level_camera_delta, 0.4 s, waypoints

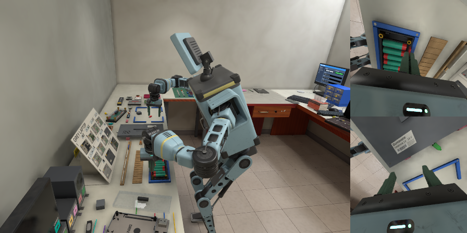R -139 623 1499, 0 100 -1, -98 0 18, 71. L -97 682 900, -1 100 7, -99 0 -10, 3. Base. Camera 1530, 1 39 92, 100 -4 0

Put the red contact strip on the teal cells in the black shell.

R500500500 L504505500500500500497 B500500500
